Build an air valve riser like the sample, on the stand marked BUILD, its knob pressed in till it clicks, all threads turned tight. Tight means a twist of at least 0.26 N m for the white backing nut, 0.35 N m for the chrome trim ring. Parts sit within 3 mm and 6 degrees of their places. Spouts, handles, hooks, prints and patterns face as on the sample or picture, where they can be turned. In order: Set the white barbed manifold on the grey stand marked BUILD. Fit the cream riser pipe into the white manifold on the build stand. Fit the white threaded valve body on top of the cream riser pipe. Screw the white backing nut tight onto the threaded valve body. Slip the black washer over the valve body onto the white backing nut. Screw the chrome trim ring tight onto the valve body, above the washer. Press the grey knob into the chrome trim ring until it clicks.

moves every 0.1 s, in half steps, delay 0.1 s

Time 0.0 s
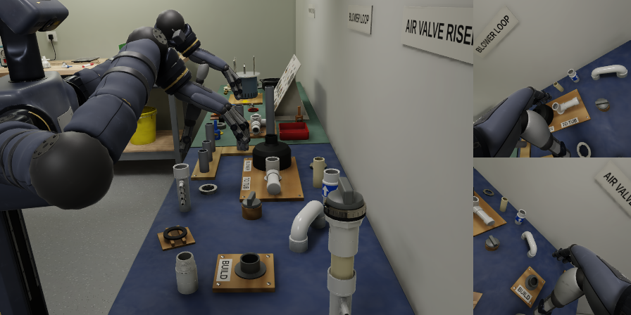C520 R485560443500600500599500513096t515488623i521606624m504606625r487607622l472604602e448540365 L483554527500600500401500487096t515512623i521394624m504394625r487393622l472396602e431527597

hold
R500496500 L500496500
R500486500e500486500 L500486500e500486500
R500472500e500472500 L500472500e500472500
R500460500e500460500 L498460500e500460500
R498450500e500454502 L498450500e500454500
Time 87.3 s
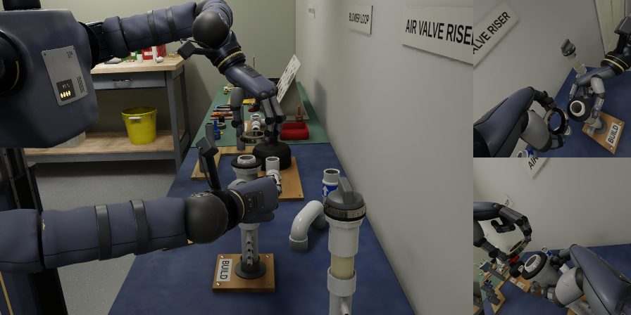C520 R501578431484531594598500517034t515520624i523570625m506570625r490543556l478541551e411556355 L505555443500600500417500556051t515489624i524423625m507422625r490457556l478458550e484501540

L480510452500512500500
L487516470500508500500
L494512485
L499504496498502501500
hold
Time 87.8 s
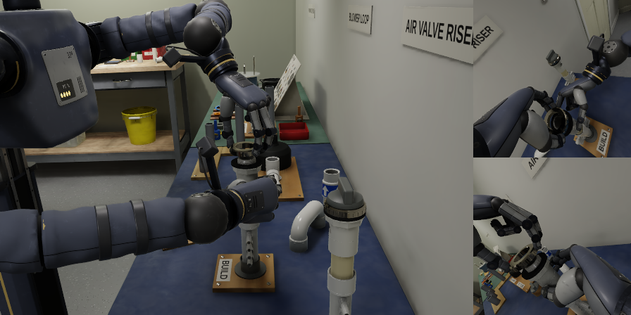C520 R501578431484531594598500517034t515520624i523570625m506570625r490543556l478541551e411556355 L501557433500600500422500563051t515489624i524423625m507422625r490457556l478458550e484502530

hold
L501508498
L503514495502500499500
L503512495
L501508498
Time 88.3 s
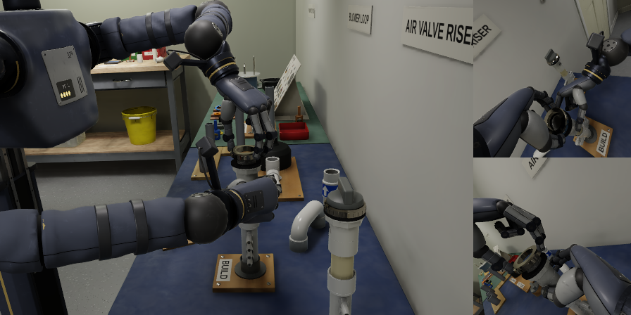C520 R501578431484531594598500517034t515520624i523570625m506570625r490543556l478541551e411556355 L501559432500600500423500563051t515489624i524423625m507422625r490457556l478458550e484503529

L500508500
L501508502
L501508502
L500506500500502500500
L500506500499516498500
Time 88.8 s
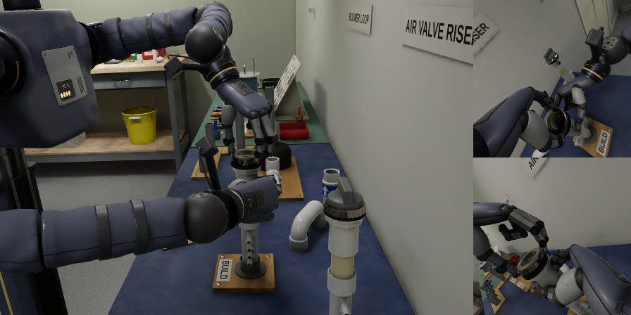C520 R501578431484531594598500517034t515520624i523570625m506570625r490543556l478541551e411556355 L501561432500600500423500564051t515489624i524423625m506422625r490457556l478458550e484504529

L500506500500532500500
L499506502500552500500
L498506501500568500500e501514527
L498504501500576500500
L498504501500576500500
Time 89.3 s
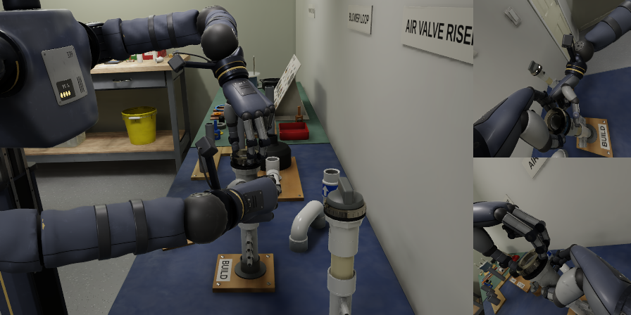C520 R501578431484531594598500517034t515520624i523570625m506570625r490543556l478541551e411556355 L501561432501600500456500590051t516489624i524423625m506422625r490457556l478458550e485507534

L500504500498552501500
hold
hold
L500504500500502500500
L500504500
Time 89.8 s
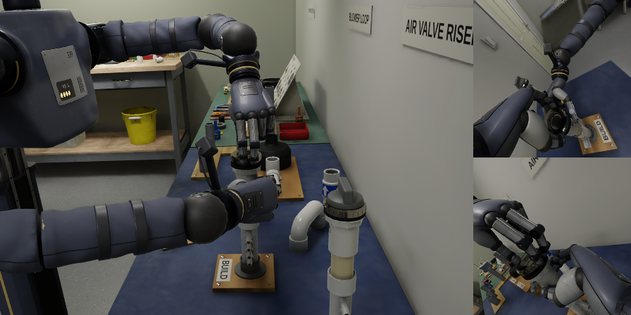C520 R501578431484531594599500517034t515520624i523570625m506570625r490543556l478541551e411556355 L501561432501600500485501599051t516489624i524423625m506422625r490457556l478458550e485511535

hold
Lt500490499i500505499m500504499
Lt500496500i500502500m500502500
L500502500t500501500i500499500m500499500
L499500504489500499500t500502500i500498500m500498500
L502496506478498496500t500503500i500497500m500497500
L524492495472490496500t500504500i500496500m500496500
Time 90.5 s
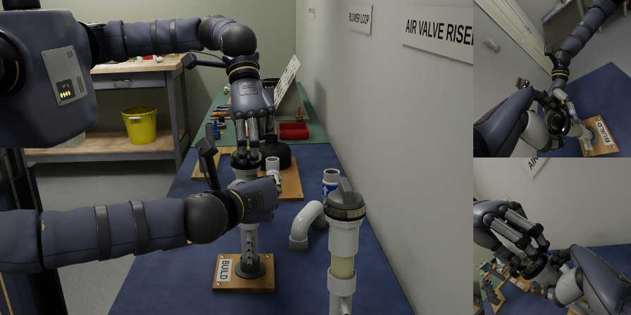C520 R501578431484531594598500517034t515520624i523570625m506570625r490543556l478541551e411556355 L501561433502600492484508598056t515491624i524420625m506419625r490457556l478458550e485514539

L548488478471482494500t500503500i500493500m500494500r500501502l500501501
L551494460480476495500t499500500r500502506l501502505
L538500451491474498500t498495500r500502504l500502504
L512504447498474501500t500492500r500502506l501501506e503486447
Rt505545481i499480494 L489504449500474500500t504491501r500501505
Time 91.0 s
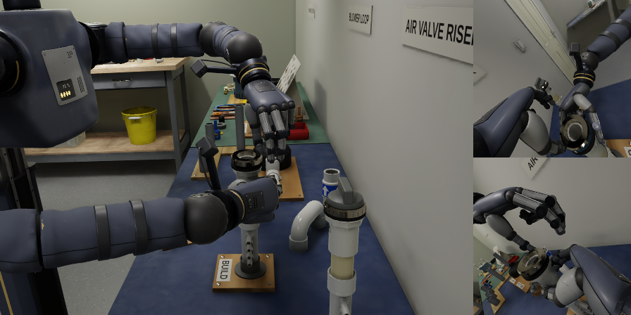C520 R501578430484531594599500517034t514520624i523569625m506570625r490543556l478541551e411556355 L511559424508597479467522592070t510498624i524414625m506414625r490459560l478460555e485516537

L466502462500474500500t508492501r500501505l501500504
Ri498482495 L451502481500474500500t510495501r500500502l500500502
L450502506500472500500t510501501r500500501
L459502531500472500500t508507501r500500501
L479502550500472500500t504510500l500500501
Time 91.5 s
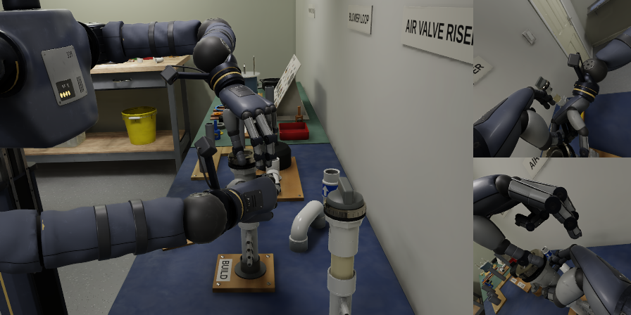C520 R501578432484530594598499517034t514520624i525569625m506570625r490543556l478541551e411556355 L502559419513597481446523581054t518482624i524414625m506414625r490460565l478461559e485514529

L498502559500472500500t500512500e500498535
Rt506544481i497479494 L522504556502474499500t496511500e499490532
L541504547502474499500t493509500e499494525
Ri497477493 L554504528502474501500t492505500
L560504507502474499500t490499500
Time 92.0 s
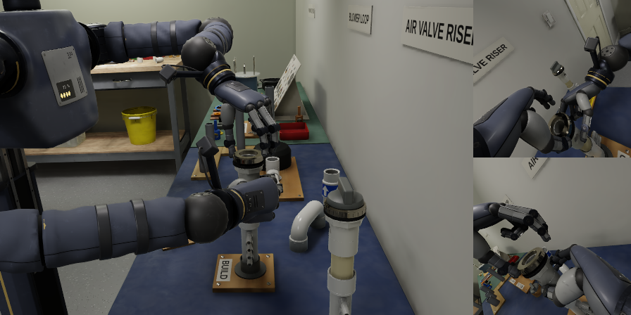C520 R502578431484531594599500517034t516522624i525572626m506572625r490543556l478541551e412556355 L507559433517597485426523564073t521501624i524414625m506414625r490460566l478461560e485514537

L554504484502474499500t491494500
L542502465501474498500t494491500
L517502451499474498500t500491500
L493502448499474498500t505491501
L467500459498474501500t511493501
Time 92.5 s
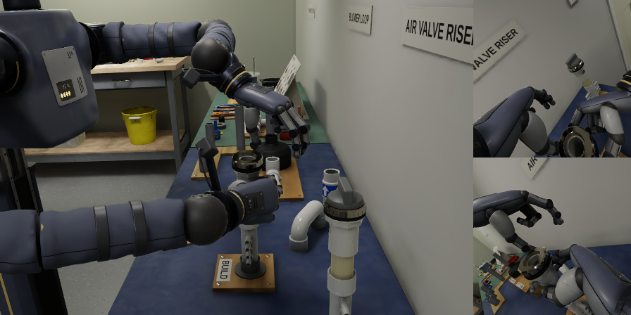C520 R501578430484531594599500517034t514520624i525569625m506570625r490543556l478541551e411556354 L515560426521597490413523545062t502491623i524414625m506414625r490460566l478461560e485515523

Ri496481494 L450502477498474501500t514498502e493496446
L445504504500474500500t514506502e494494464
L451506525502474499500t509512501e497498484
L467504545502474501500t503514501e501500504
L485504556502474501500t497514500e502498520
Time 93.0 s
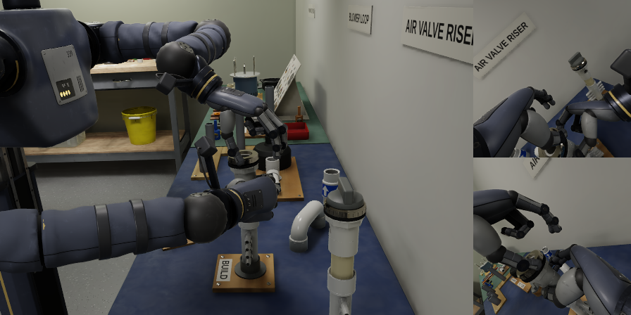C520 R501578432484531594598499518034t515520624i524570626m506570625r490543556l478541551e411556355 L504559428523597494405523522059t525487624i524414625m506414625r490460566l478461560e484514517

L509504560502474501500t494512500e504500522
L529504556502474501500e503502526
Ri497477493m499479492 L547502539502474499500t491500500e503500512
L556502519502474499500t491494500e498498492
L554502493502472499500t493491500
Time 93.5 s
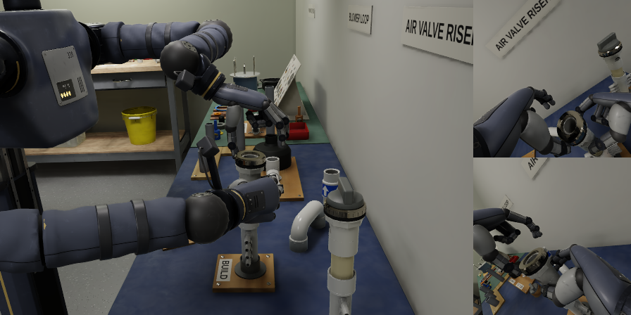C520 R502578431484531594599500517034t517522624i523572626m505571625r490543556l478541551e411556355 L511560440522597500403522499074t513503624i524414625m506414625r490460566l478461560e484514520

L545502470500472500500t498490500
L522500452499474498500t504491501
L495502447499474498500t509493501
L466500454500474500500t513499501
L445502468500474500500t513507501
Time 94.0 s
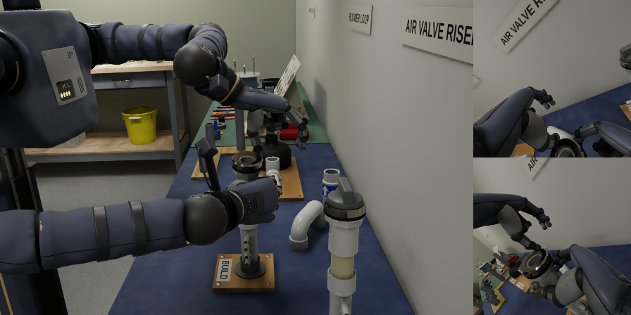C520 R501577430484530594598499517034t515520624i524568625m505569625r490543556l478541551e411556355 L515560431522597506406523475050t511479623i524414625m506414625r490460566l478461560e480516503

Ri498481494m500482492 L438504493500474500500t509514501
L440504515499474502500t503517501e492502479
L452508522495474512500t497516500e498496492
L467510516492476523500t493512500e501490502
L486510508489486528500t493507500e505488511
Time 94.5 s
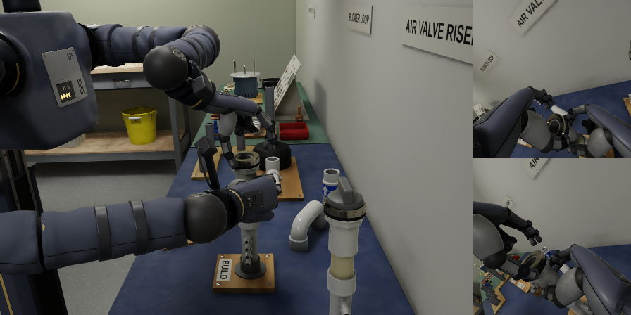C520 R501578431484531594599499517034t515520624i524569625m505570625r490543556l478541551e411556355 L501561433513599506413515453068t520497624i524414625m506414625r490460566l478461560e478516498

L499510504487494527500t495498500e511488522
L503506503490498517500t497494500e505488517
hold
hold
hold
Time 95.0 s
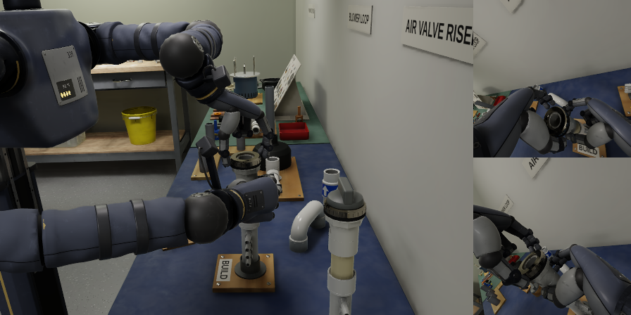C520 R501578431484531594598499517034t515520624i524569625m505570625r490543556l478541551e411556355 L501562433500600500413500450065t515494624i524414625m506414625r490460566l478461560e479514501

hold
Lt500496500i500504500m500503500
L501500502500502500500t500494500i500506500m500505500e501488502
Lt500494500m500505500e501484502
L500500500500502500500t499495500i500505500m500505500
L500500500500506500500t499500500i500505500m500505500
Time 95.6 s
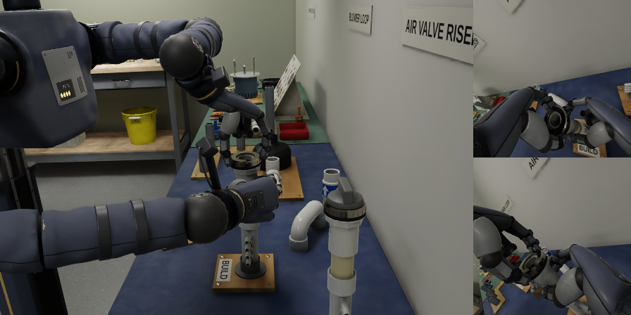C520 R501578431484531594598499517034t515520624i524569625m505570625r490543556l478541551e411556355 L501562433500600500413500451055t516489624i524419625m506418625r490460566l478461560e479512501

L500500500500516500500i500505500m500505500e504488515
L500500500500540500500t500493500i499503500m500503499
L500500500501566502500t501474496i499509499m500509498r500500497l501500498
L500502500501578502500t503459489i498517497m500516495e521506571
L501500502500580500500t503456486i498521495m500520493r500500497l501500497
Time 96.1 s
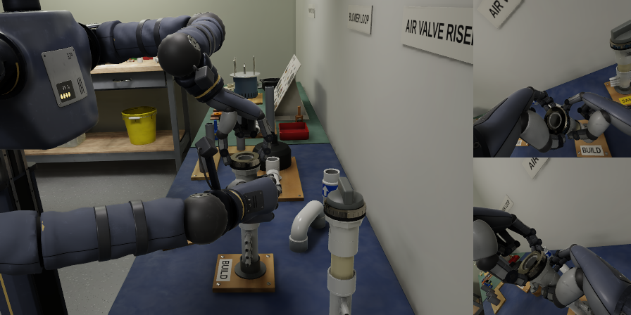C520 R501578431484531594599499517034t515520624i524569625m505570625r490543556l478541551e411557355 L501563433500600500401500485050t516487624i524421625m506421625r490460565l479461559e482510512

L500500500500580500500t502456486i498524495m500522493r500500497l501500497
L500500500498580501500t499457486r500500497e512504569
Rt506546481 L500500500498580501500r500500497l500500498
R500500500500500500500e501504498 L500500500500474500500t495456485r500500497l500500498
hold
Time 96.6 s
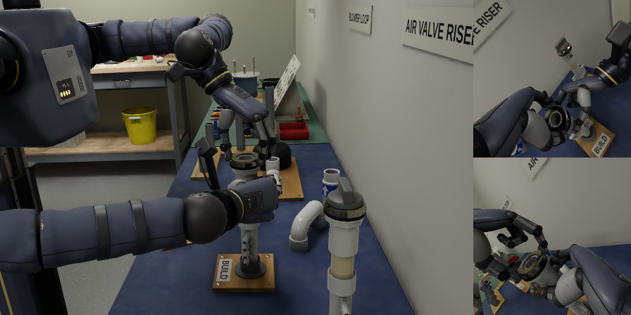C520 R501578431485531594599499516034t516519624i524569625m505569624r490543556l478541551e411556355 L501563433500600500413499549048t522485624i523421625m506423625r490460561l479460555e485512526

L498500492501474498500r500499497l500499498
hold
Ri497479493
Lt504457485m499523492r499499499l500499498
hold
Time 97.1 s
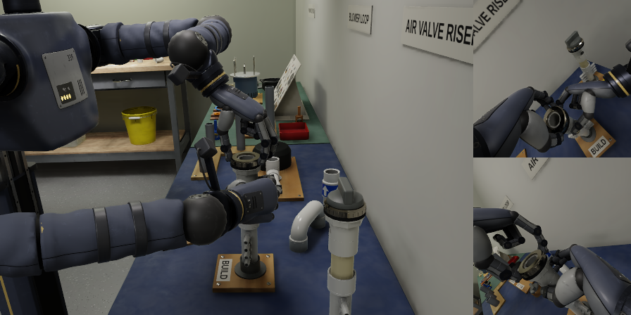C520 R502578431485531594599499516034t516520624i524570625m505570624r490543556l478541551e411557354 L501563433499600501403499525048t513485624i524422625m507421625r490459557l479459553e484512520

hold
L500500500499512498500r500499499
L501500502499524498500e503494524
L501500504500530500500
L501500502500530500500
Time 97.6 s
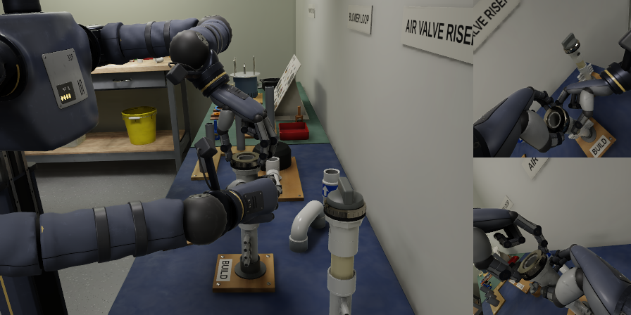C520 R502578431485531594599499516034t516520624i524570625m505570624r490543556l478541551e411557354 L501563433500600501406500535048t516485624i524422626m506421625r490458556l478459551e484512523

L498500499499530498500
L498500499499530498500
L498500501500520500500
Rt504545481i497480494m500483494 Lt494457485i499525494m500521493r500499499
hold
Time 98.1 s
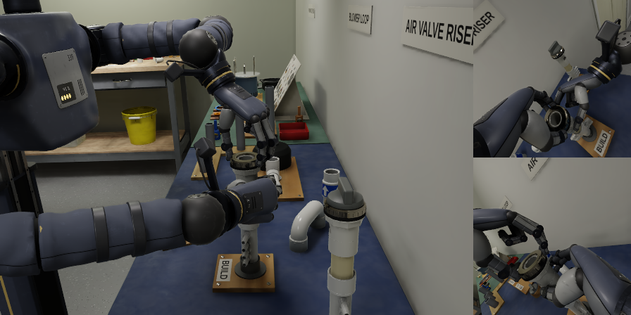C520 R502578431486531594599499515034t516519625i524569625m505569624r490543556l478541551e411557354 L501563433500600501415499553048t522485624i523421626m505423625r490458556l478459551e485512527

hold
Lt495477495i500513498m501511497
Lt501500500i499500500m501500500r500501500
Lt500502500i500499500m500499500
Lt499503500i500498500m500497500
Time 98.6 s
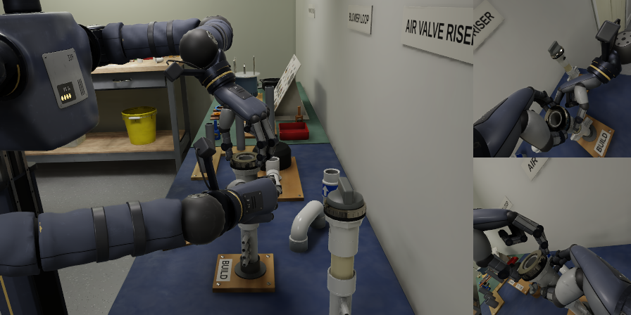C520 R501578431486531594599499515034t516519625i523569625m505569624r490543556l478541551e411557354 L501563433500600501415499553051t523486624i522419626m505422625r490458556l478459551e485512527

R502500501t504546480 L499500498t498503500i500497500m500497500
Lt497509500i500493500m501492500r500501502l500501501
Lt496514500i501485500m501484500r500501503l500502505
Lt495510500i501489500m502484499r500501507l500501504
Lt495505500i501496500m501494500
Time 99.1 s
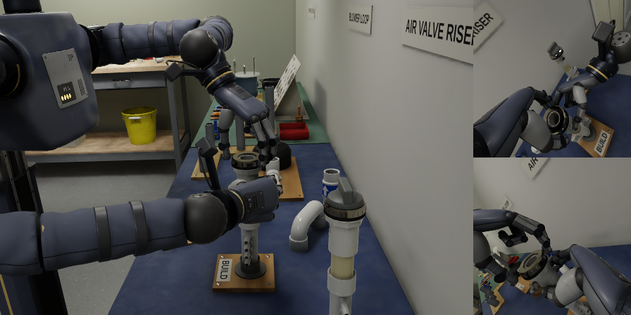C520 R502578431485531594599499516034t515521624i523570626m505570625r490543556l478541551e411557354 L501563433500600501416499554068t521495624i523411626m505412626r490459557l478460552e485513527

Lm501501500r500501504l501500502
Lt498499500m500504500r500501503
L501498502m500502500r500500502l500500502
L501496502r500500502l500500502
L500494500
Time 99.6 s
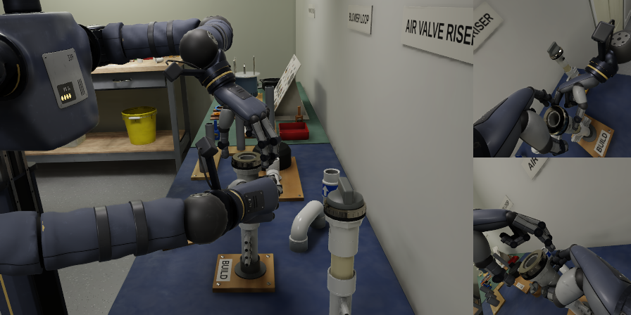C520 R502578431484531594599499517034t515521624i523570626m505570625r490543556l478541551e411557354 L501563433500600501416499555078t516500624i524407626m506407625r490460564l479460556e485513527

L500484500r500500501l500500502
L500466500
L501460518
L502474549500498500500l501501501
L502488556500496500500e499488554
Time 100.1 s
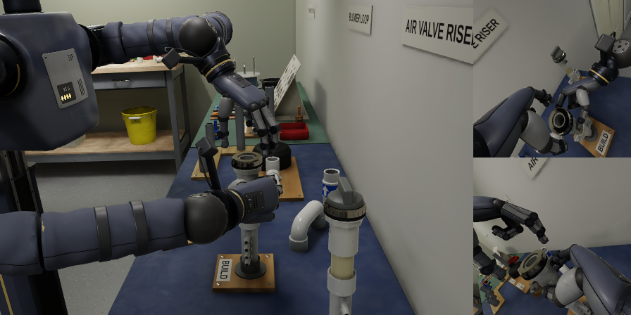C520 R502578431484531594599499517034t515521624i523570626m505570625r490543556l478541551e411557354 L501556436500600501416500554077t515499624i524407626m506407625r490460566l478460559e485509532

L501496533
hold
hold
hold
hold
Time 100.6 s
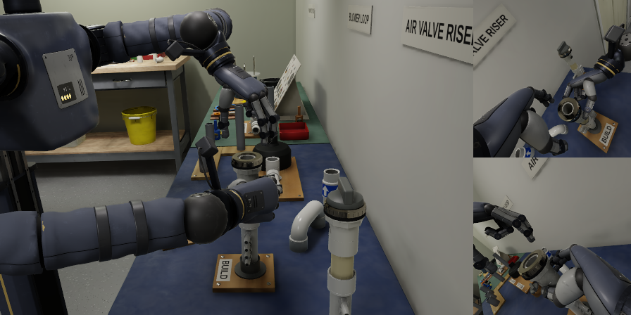C520 R502578431484531594599499517034t515521624i523570626m505570625r490543556l478541551e411557354 L501555441500600501415500553077t515499624i524407626m506407625r490460566l479461560e485508536

hold
L502514543500496500500t500491500i500506499m500508500
L504532586500492500500t500487500i500510499m500512500
L506544607498490501500t500488500i500510500m500512500
L505548605498490501500t499489500i500513500m500512500e480522597
